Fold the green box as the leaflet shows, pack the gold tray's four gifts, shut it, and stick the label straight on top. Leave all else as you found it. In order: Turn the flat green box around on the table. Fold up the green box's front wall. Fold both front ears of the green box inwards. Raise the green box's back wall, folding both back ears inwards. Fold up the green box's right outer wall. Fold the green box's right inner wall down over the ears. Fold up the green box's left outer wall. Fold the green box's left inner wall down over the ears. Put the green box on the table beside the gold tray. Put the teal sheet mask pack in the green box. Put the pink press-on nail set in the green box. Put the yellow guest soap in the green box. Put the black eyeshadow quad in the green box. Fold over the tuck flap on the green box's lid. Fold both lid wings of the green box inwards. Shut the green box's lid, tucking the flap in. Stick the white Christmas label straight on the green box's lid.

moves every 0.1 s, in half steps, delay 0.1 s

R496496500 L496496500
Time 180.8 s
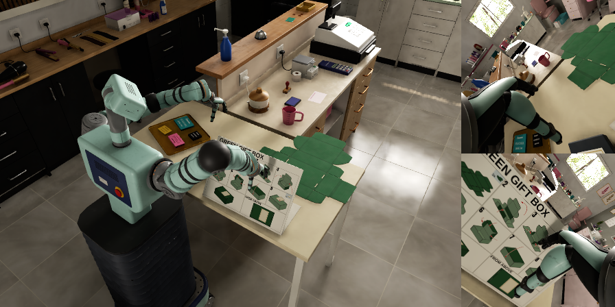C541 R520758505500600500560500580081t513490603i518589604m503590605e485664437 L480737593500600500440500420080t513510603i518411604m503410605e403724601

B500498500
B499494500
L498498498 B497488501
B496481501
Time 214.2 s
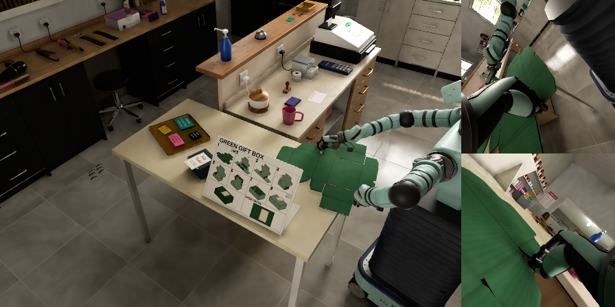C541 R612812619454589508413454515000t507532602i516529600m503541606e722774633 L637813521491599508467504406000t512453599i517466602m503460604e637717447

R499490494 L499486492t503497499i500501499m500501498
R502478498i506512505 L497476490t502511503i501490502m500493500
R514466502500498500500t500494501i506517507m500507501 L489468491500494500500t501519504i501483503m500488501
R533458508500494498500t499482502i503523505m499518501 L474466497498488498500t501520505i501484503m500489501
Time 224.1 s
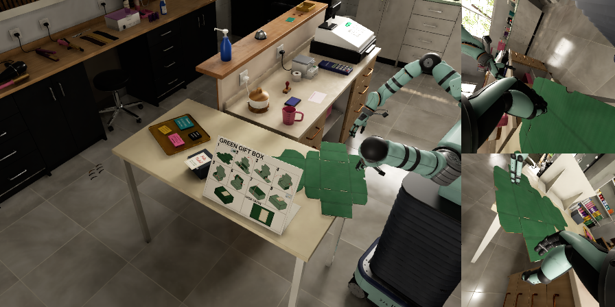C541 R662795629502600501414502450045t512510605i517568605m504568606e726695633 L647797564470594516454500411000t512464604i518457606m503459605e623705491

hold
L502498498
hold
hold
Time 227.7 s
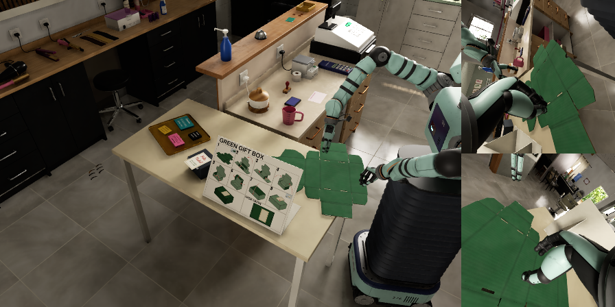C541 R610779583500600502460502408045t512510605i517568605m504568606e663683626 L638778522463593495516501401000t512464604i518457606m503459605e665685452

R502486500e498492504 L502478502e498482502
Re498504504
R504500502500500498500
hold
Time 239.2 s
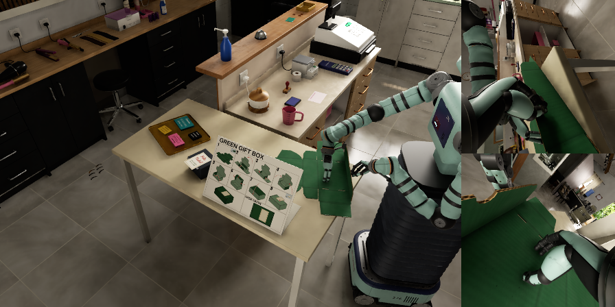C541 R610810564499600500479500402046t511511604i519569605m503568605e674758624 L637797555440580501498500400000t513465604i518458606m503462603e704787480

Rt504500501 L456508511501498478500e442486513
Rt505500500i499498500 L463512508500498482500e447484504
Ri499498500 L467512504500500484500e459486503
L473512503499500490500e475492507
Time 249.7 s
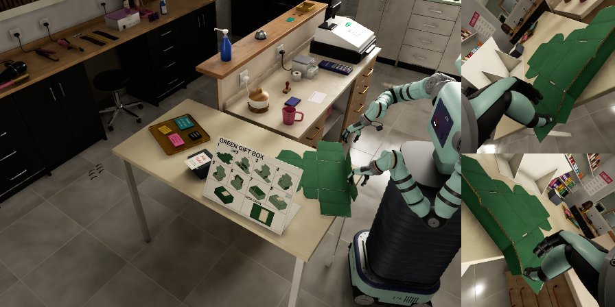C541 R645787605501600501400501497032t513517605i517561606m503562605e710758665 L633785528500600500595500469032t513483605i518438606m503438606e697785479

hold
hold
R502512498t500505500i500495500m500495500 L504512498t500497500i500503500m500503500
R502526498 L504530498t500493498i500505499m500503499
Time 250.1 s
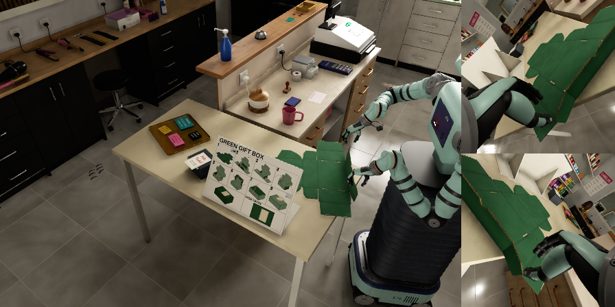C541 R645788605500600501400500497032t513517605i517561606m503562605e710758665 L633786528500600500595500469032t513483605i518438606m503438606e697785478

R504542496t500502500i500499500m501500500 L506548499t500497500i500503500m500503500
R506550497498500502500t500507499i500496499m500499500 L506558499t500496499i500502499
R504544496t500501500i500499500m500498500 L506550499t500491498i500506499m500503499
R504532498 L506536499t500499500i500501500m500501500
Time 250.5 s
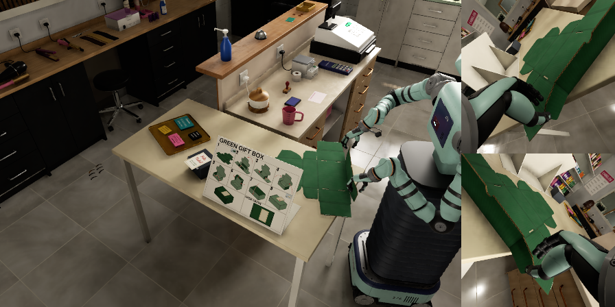C541 R646797604500600500400500497021t513523604i517556605m504558605e714762664 L634797528500600499595499469023t513477604i518442605m503441605e702785473

R502516498m500499500 L504518498t500494498i500504499m500503499
L502504500t500504501i500498501m500501500
hold
Rt500503500i500496500m500498500 Lt500502502i500500501m500502501
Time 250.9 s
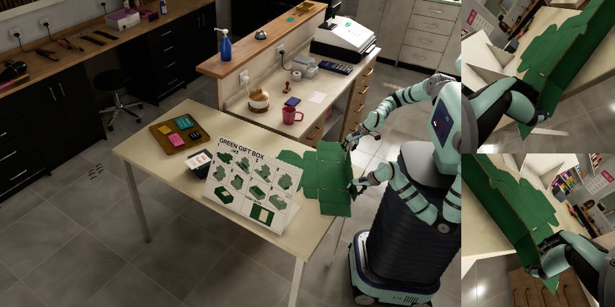C541 R646801604500600500400500497022t513522605i517557606m503557605e715763663 L635801528500600500595500469018t513474604i518444605m503444605e704785471

Rt500505500i500494500m500495500 Lt500497501i500505500m500504501
Rt500506500i500494500 Lt500495500i500506500m500505500
R502498500t500505500i500494500m500495500 Lt500494500i500506500m500506500
Rt500505500i500494500m500495500 Lt500494500i500506500m500506500
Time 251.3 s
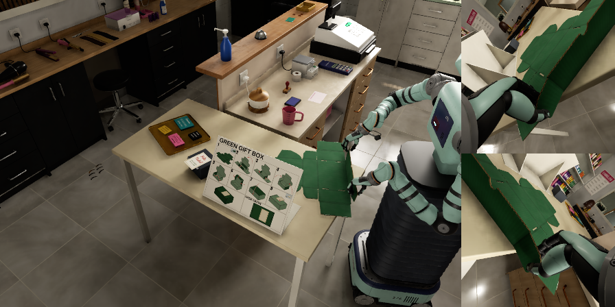C541 R646801604500600500400500497012t513527605i517551606m503552605e715763663 L635801528500600500595500469012t513473605i518448606m503448605e704785471

Rt500505500i500494500m500495500 Lt500495500i500506500m500505500
Rt500505500i500493500m500495500 Lt500494500i500506500m500506500
Rt499500499i500498499m500495500 Lt500499500i500501500m500506500
Ri500499499m500495500 Lt500492497i500506497m500502498
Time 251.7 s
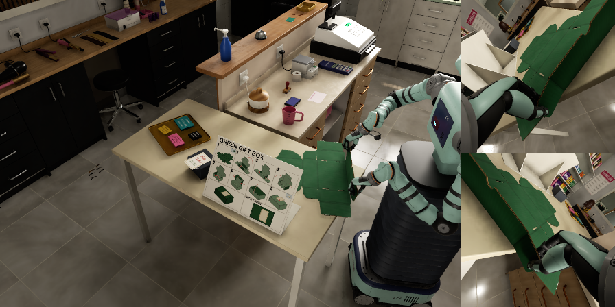C541 R646801604500600500400500497003t513530605i518546607m503546605e715763663 L635801528500600500595500469002t513469605i518453607m503455606e704785471

Rt500510497i500493498m500499499 Lt501485493i499510495m500502497
Rt502519494i499490496m500498498 Lt502480491i499513494m501503497
Rt503525490i499487494m500497497 Lt502482492
R502496498500498500500t502522491
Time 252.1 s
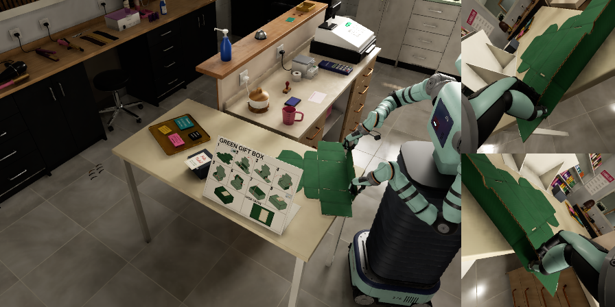C541 R646801604500600500400500497000t513532605i517544606m503543604e715763663 L635801528500600500595500469000t513466604i518454605m504457604e704785471

R496498498500490500500t502520492i498484493 L496496500502508500500
R490498499500484500500 L490496503502516500500
R482496502500474500500 L483496504500526500500
R478496501498466498500 L477496503500534500500
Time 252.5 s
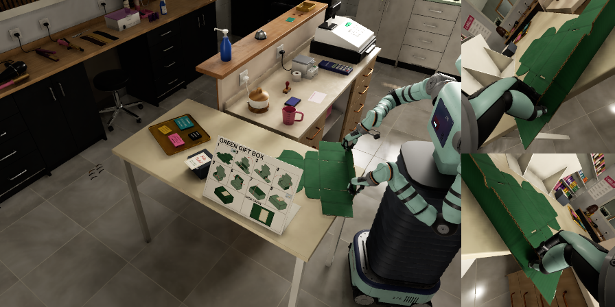C541 R644801604500600501401500488000t513533605i521544606m503542603e714761664 L633801528500600500592500461000t513466604i518455605m504456604e702784469

R478496501498464500500 L477496505500536500500
R480496500500462500500 L479496506500536500500
R482496498500462500500 L483494506500536500500
R482496498500464500500 L485494506500536500500
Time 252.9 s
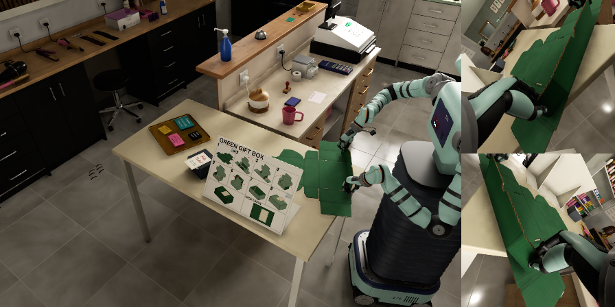C541 R639800604501600500408501461000t514533605i521544606m503543604e710754668 L628800529500600500578500438000t513466604i518455605m504456604e693779463

R482496496500464500500 L485496506502536500500
R483496494500462500500 L485496508502536500500
R483496492500462500500 L486496512500538500500
R483496490500464500500 L486498514500538500500
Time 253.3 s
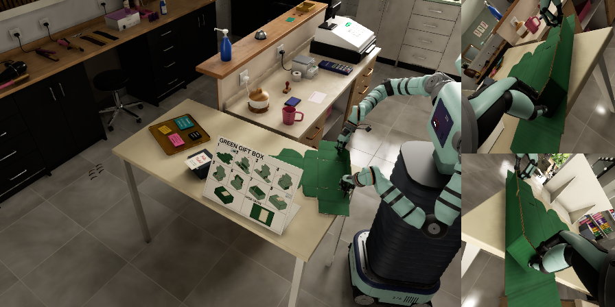C541 R634800603500600501422501437000t514533605i521544606m503543604e704748670 L624800531500600500558500419000t514466604i518454605m504457604e685774460

R485496488498464500500 L488498517500536500500
R486496486500462502500t503519492i495484493m501496498 L490496517500536500500
R488496484500462502500 L494496517500536500500
R490496485500464500500 L496496518502536500500
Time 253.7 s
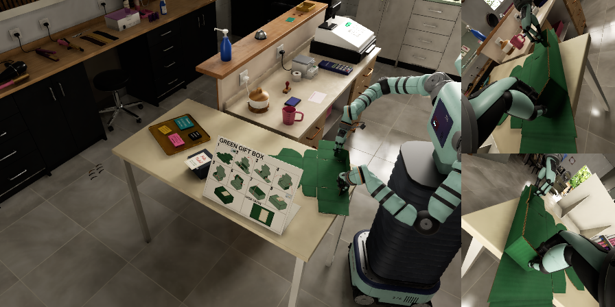C541 R631800601500600500442500418000t513533604i519543606m504544604e698745668 L621800535500600500533500406000t514466604i518454605m504457604e677770461

R490496481500464500500i498486494 L496496518502536500500
R490496479500464500500 L498496520500536500500
R493496477500464500500 L499496522500536500500
R497498477500464500500 L501496524500536500500
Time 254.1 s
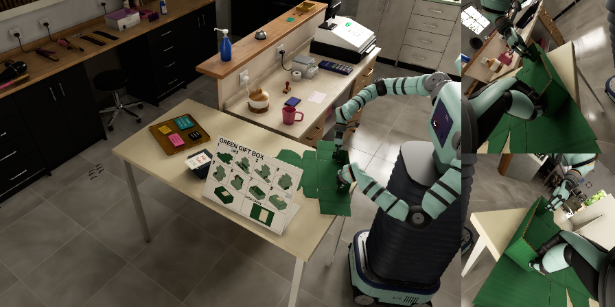C541 R628800597500600500467500406000t512533604i517543606m504544604e691744664 L620800539500600500506500400000t513466604i518455605m504456604e670767464

R499498478500464500500 L505496523500536500500
R501496476500464500500 L507496523500536500500e476492533
R503496474500464500500 L509496523500536500500e478494536
R503498472500464500500t505519492i500487494m500494497 L511496523500536500500t504484493m500507497
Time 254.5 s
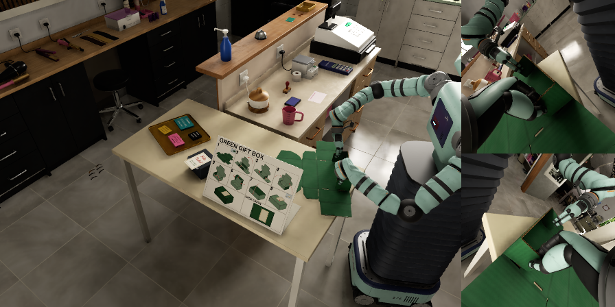C541 R628800592500600500494500400000t512533604i517543606m504545604e685745658 L621800545500600500478500402000t512466604i518456605m504455605e664764470

R507498473500464500500 L516496522500536500500
R511496475500464500500i501489495 L518498520500536500500
R515498476500464500500 L520498518500536500500
R517498476500464500500 L524496519500536500500
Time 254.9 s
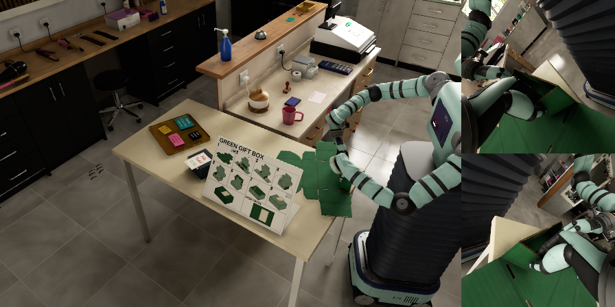C541 R629800586500600500522500403000t511533604i517541605m504545604e679746652 L624800549500600500452500412000t512467604i518457604m504454605e660762477

R521498476502464500500 L528496517500536500500t505482493i499508496m500508496
R525498477502466500500t507520492m500492496 L531498514500534500500
R522498482500472500500 L525498509500528500500
R518498486500480500500 L517496508500520500500t507480492i499505498
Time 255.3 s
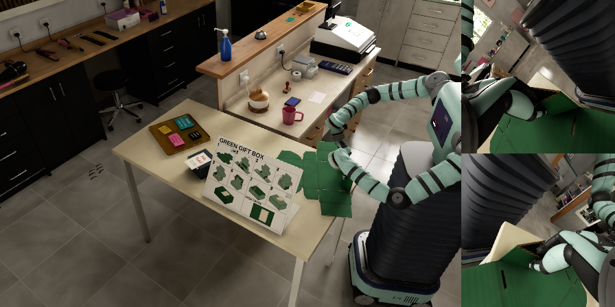C541 R633800582500600500548500412000t511532605i519540605m504546605e675745647 L629800552500600500430500428000t511468604i518459603m505454605e657760482

L511498505
L507498505
Rt508522491i498493497m500491495
hold
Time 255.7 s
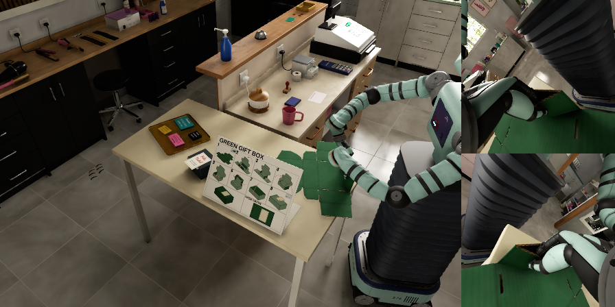C541 R635800581500600500553500415000t512532605i518540605m504546604e674745645 L631800553500600500425500433000t512468605i517459604m505454605e656759483

hold
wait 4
R498498498500508500500 L500498502500492500500t507479491i500504498m499509495
R494498503500516500500 L494498499500484500500
R487498509498524500500 L486498496500476500500
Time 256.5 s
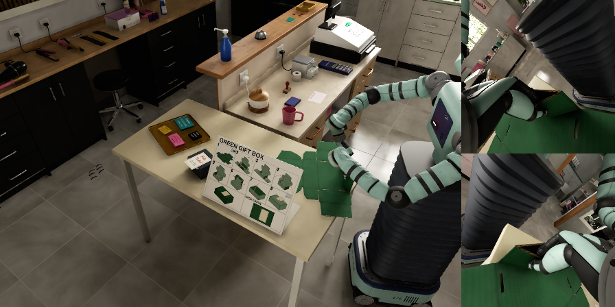C541 R634800581500600501551501414000t512531605i517540605m504546604e674745645 L630800553500600500428500431000t512468605i517459604m504454605e656759483

R484498514500532500500t509522491i500494498 L481498492500468500500
R482496516500536500500 L477496489500464500500i500504499m501508496
R484496518500536500500i499492497m501490495 L477496487500464502500
R487498523500538500500 L482496484500464502500e518514480
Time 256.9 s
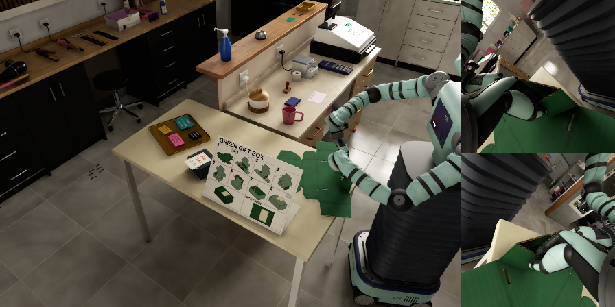C541 R630800584500600500531500405000t512532605i518541605m503546604e677746649 L625800551500600500444500417000t512468604i517458604m503454605e658760480

R489498523500538500500t507516494i499493497m500493496 L484498480500462500500t506485494i500504498m500506497
R493498525500536502500t502506498i500498499m499498499 L487498476500462500500t502495499i500502499m500502499
R497498526500534502500t499500500i501500500m499501500 L489496475500464500500t499501500i500500499m500499500
R501496526500534500500t499499500i500501501m499503501 L493496475500466500500t499502500i499500500m500498500
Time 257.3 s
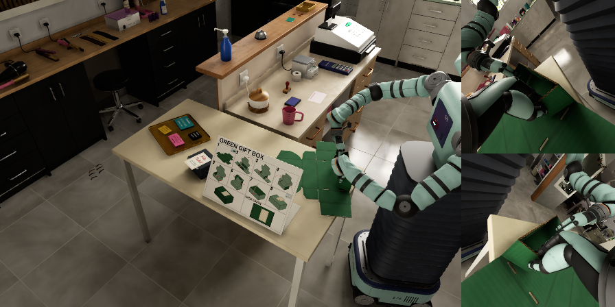C541 R628800590500600500504500400000t513531605i518541605m504545604e682746655 L622800546500600500469500405000t513468605i518457605m503454605e661763474

R503496525500534500500t500499500i500502501m500504501 L495496475500468500500t499502500i499499500m500497500
R504496521500526500500t500498499i500502500m500504500 L498496480500474502500t500502500i500498500m500497500
R504496515500518500500t500495499i500506500m500506500 L500496486500482502500t500505499i500493499m500494500
Rt501489499i501517498m500511500 L501496492500490500500t500509499i500488500m500491500
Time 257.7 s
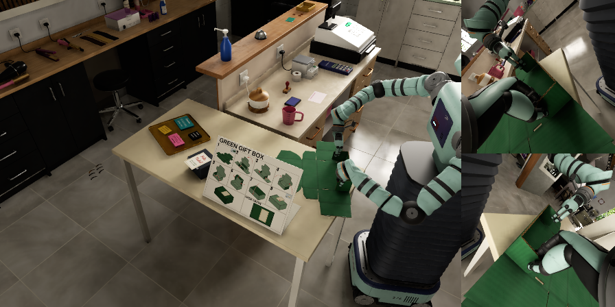C541 R628800595500600500482500402005t512528605i518543606m504549604e687745660 L620799542500600500490500401005t512471605i517455605m503451605e666765468

R502496502i500515499 Lt501508500
R500486500500500500500t500496500i500512499m500505501 L502488498
R502474500i499504500m500501501 L502476498
R504460504 L501460494
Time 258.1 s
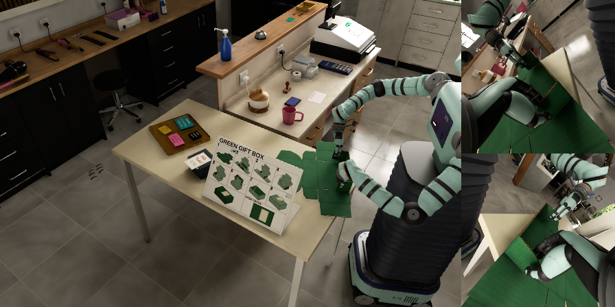C541 R628798595500600500479500402026t513520604i518558605m504558605e688744662 L620798541500600500493500400023t513479604i517443605m503443605e666764467

R503452510t500501500i500499500 L499450488502500500500i500499500
R501460528498500502500 L491458471504502500500
R500476550494498501500 L484476450504502498500
R499496574492498501500 L478498429506502499500e516496470
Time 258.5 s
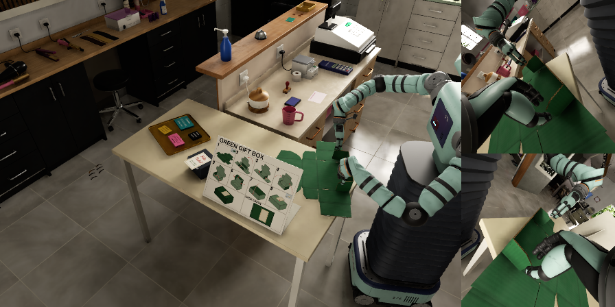C541 R628790600499600499480499402025t512521604i518558606m504558606e689740665 L619790536500600502492502400024t513480604i517443605m503443605e664760463

R497514590492498501500 L474514416508502499500e524502471
R497520590492496501500 L472518414510502499500e519500472
R498518582492496501500 L473518420508504499500
R499512562496498502500 L481514439504502500500
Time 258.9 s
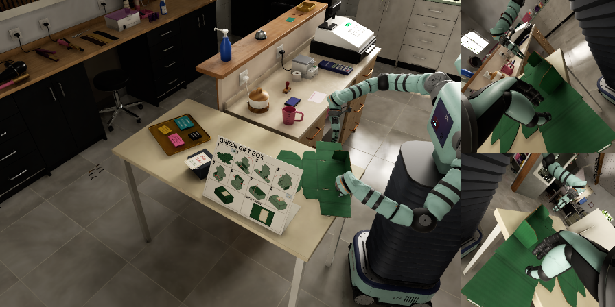C541 R627793619499600492482492402024t512521604i518558606m504558606e696740670 L613793519501600509491509401024t513480604i517442605m503443605e668760456

R499506538498500502500 L488508462502500500500
R500502518 L496502481
L501498494
hold
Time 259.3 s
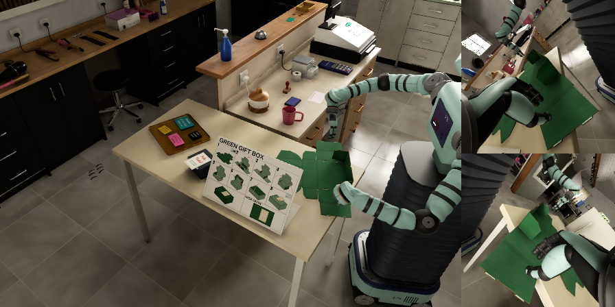C541 R626795626498599490483489402024t512521604i518558606m504558606e698741671 L610795512501599510490510401024t513480604i517442605m503443605e670759453

hold
Li500498501
Lt500507501i500491502m500506497
Lt500518502i498480502m501518481
Lt500526500i496475499m502519468
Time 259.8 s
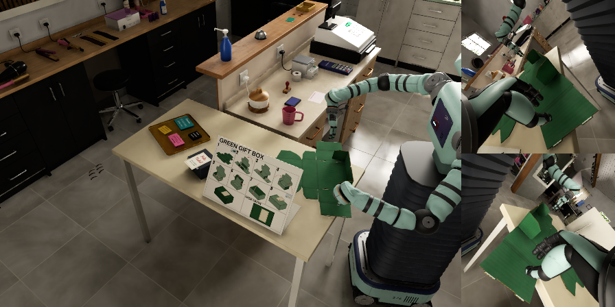C541 R626795626498599490483490402024t512521604i518558606m504558606e698741671 L610795512501599510490510401029t513483605i517436607m503447602e670759453

Lt500524497i496479496m501511468
Lm501502479
Lt500507498m500501491
Lm500501495
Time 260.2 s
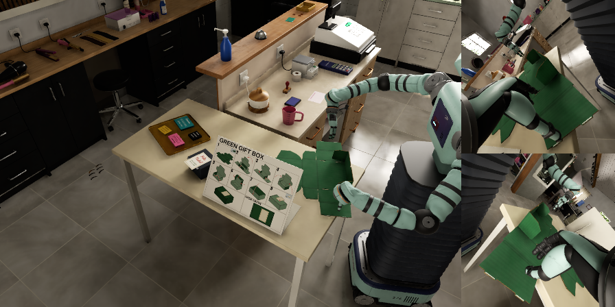C541 R626795626498599490483490402024t512521604i518558606m504558606e698741671 L610795512501599510490510401058t513509604i513414605m505462566e670759453

Lm500501497
hold
Rt500499500i500502500m500499499
Rt500493502i499509502m500492495
Rt500482501i497520501m501482481
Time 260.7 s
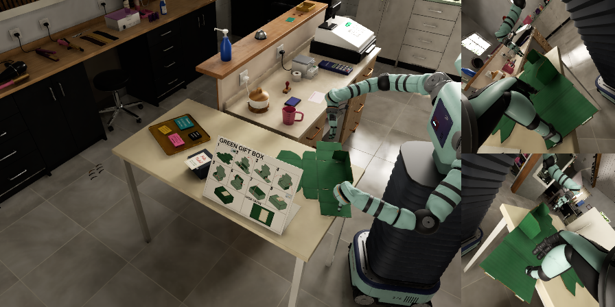C541 R626795626498599490483490402025t512520604i518559606m504557605e698741671 L610795512501599510490510401059t513511603i513414605m505464563e670759453

Rt500474499i495526498m501482468
Rt500476497i497521496m500489469
Ri498513497m500496480
Ri499505499m501498492
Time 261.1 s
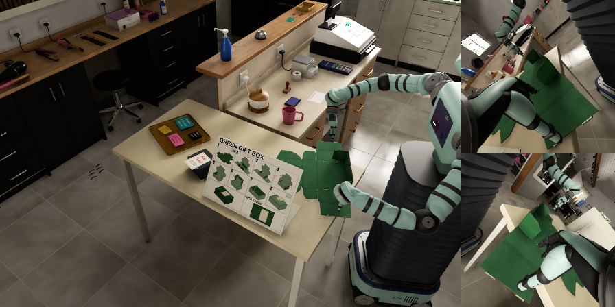C541 R626795626498599490483490402055t512494604i514586605m504537571e698741671 L610795512501599510490510401059t513511603i513414605m505464563e670759453

Ri499501500m501499495
Rm501500496
R496500496t500508500i499495501 L498500504t500495502i500506500
R487504490500504502500t501513496i500490499 L491502511502496502500t500491500i500512493
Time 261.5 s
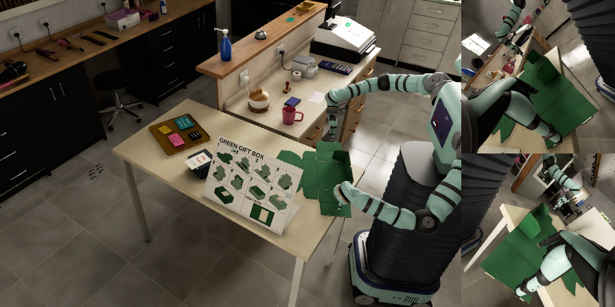C541 R626795626498599490483490402060t512490603i513589604m505537563e698741671 L610795512501599510490510401059t513511603i513414605m505464563e670759453

R474508485500508502500t501516489i500488494 L479508522502492504500t500488495i500512490
R462510477500512504500t500513488i500487487 L470512531502488504500t500490494i500510487
R455514473499514506500t500510491i500489488 L466514536502486504500i500508492
R453516470499514506500t500504496i500496494 L465514538501486506500t500499493i500503496
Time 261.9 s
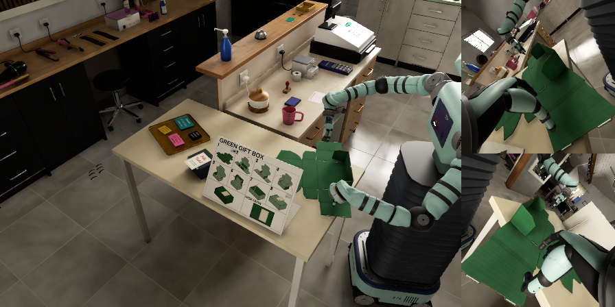C541 R619797622495599490476489404033t513509593i513571596m506537563e694743667 L604797517499599511497511401034t514494603i513430594m505464563e667760458

R453514470501514506500t500502499i500497498 L465514538503486506500i500503499
R455514471501514506500t500503499i500499499 L465514538503484506500t499500488i500501500
R455516471499514506500t500506499i500496499m500500498 L465514538501484506500t500495492
R453514472499514506500t500501500i500498500m500500499 L465514538501486506500t500498500i501504499m500500499
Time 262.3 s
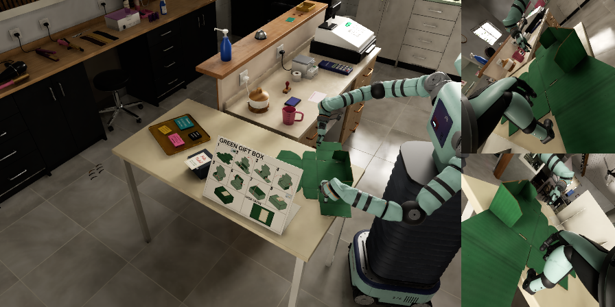C541 R607802615490599490466487407025t513514590i513566591m506537562e686747658 L595802527493599512508513401030t513492593i513434592m505464563e663762468

R459514475501512506500t500503499i500496499m500500498 L470516535501488506500t500501500i500501500
R470514480502510504500t500498500i500501500m500500501 L477514525502490504500t500497498i500499500
R481514488500506504500i500501500 L486514514502492504500t500496498i500502500
R495514495 L495514507t500499498i500499500
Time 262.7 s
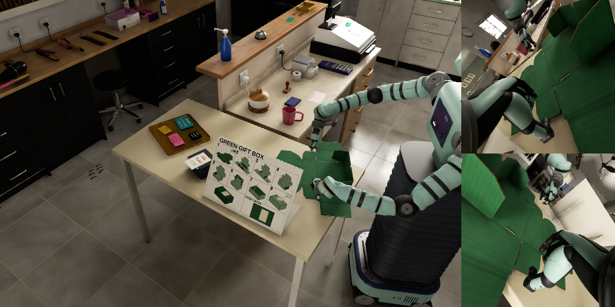C541 R600805611487599491460486409023t513515590i513565591m506537562e682749652 L589805533490599513515514402027t513489592i513435591m505464562e661763474

R502514498 L502514500t500499499i500501500
R504516498 L504514498500500500500t500499499i500498500
R502516498 L502514500
R502514500 L502514500
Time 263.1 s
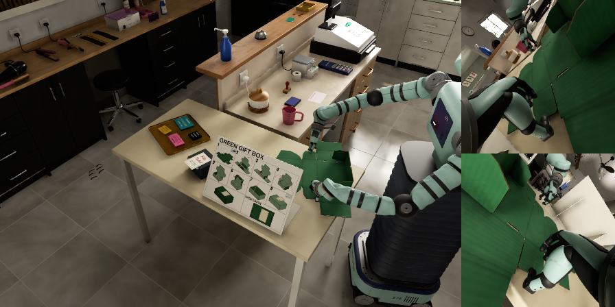C541 R599810610486599491460486410025t513514590i513565591m506537562e682751650 L589809533489599513516514402025t513487591i513435591m505464562e662764476

R502512500 L502512500
R502508500 L502508500
R502504498 L502504498
hold
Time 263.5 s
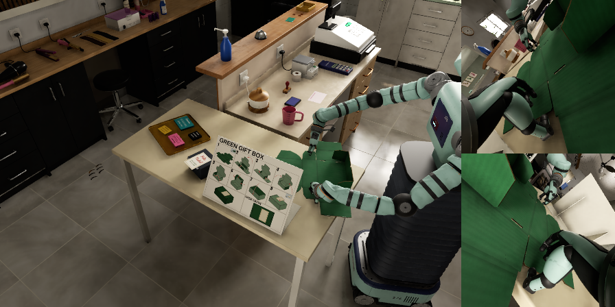C541 R599813611486599490460486410025t513514590i513565591m506537562e681752648 L589812533489599513516515402025t513487591i513434591m505464562e662764477

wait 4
R502494500
hold
hold
hold
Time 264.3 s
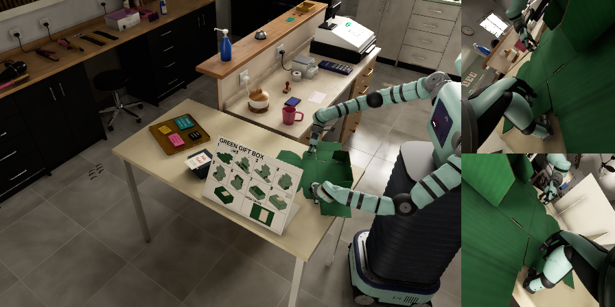C541 R599813611486599491460486410025t513514590i513565591m506537562e681753648 L589813533489599513516514402025t513487591i513434591m505464562e662764477

hold
R502500498 L502498500
R502502498
R502502498 L502498500
R502502500
Rt500499500 L502498500
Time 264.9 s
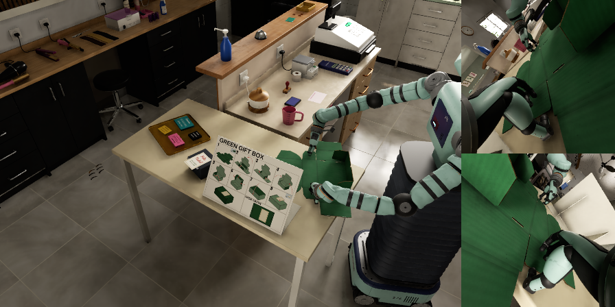C541 R599813610486599491460486410025t513514590i513565591m506537562e681753647 L589813533489599513516514402025t513487591i513434591m505464562e662764478

hold
hold
Rt501499501
hold
hold
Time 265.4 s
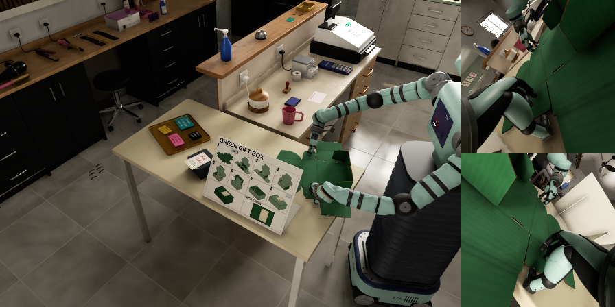C541 R599813610486599491460486410025t513513590i513565591m506537562e681753647 L589813533489599513516515402025t513487591i513434591m505464562e662764478

L502498500
L502500500
Rt500498501
L502500500
hold
L500500500
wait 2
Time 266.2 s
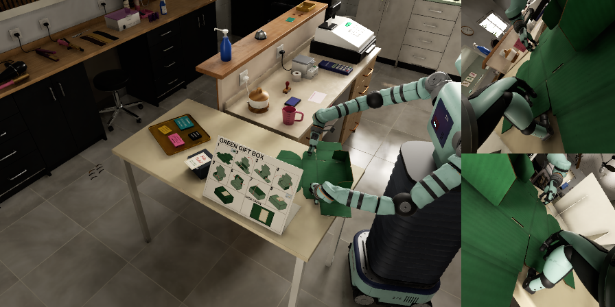C541 R599813610486599491460486410025t513513590i513565591m506537562e681753647 L589813533489599513516514402025t513487590i513434591m505464562e662764478

R503502494500502500500 L501502506
R501502488 L503502512
R502504486 L504502515
R502502486 L503502512
